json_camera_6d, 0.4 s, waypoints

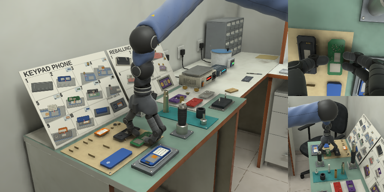R -3 155 1013, 1 93 37, 80 21 -56, 34, tips 0 -30 158, 15 26 160, -15 27 160. Camera 508, -3 -94 -35
{"arm": {"position": [-0.003, 0.155, 1.013], "rotation": [0.598, -0.304, 0.741, 0.801, 0.214, -0.559], "gripper": 0.034, "thumb": [0.000, -0.030, 0.158], "index": [0.015, 0.026, 0.160], "middle": [-0.015, 0.027, 0.160]}}

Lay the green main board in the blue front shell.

{"arm": {"position": [-0.001, 0.137, 0.999], "rotation": [0.598, -0.304, 0.742, 0.801, 0.209, -0.561], "gripper": 0.031, "thumb": [0.000, -0.028, 0.158], "index": [0.015, 0.026, 0.160], "middle": [-0.015, 0.025, 0.159]}}
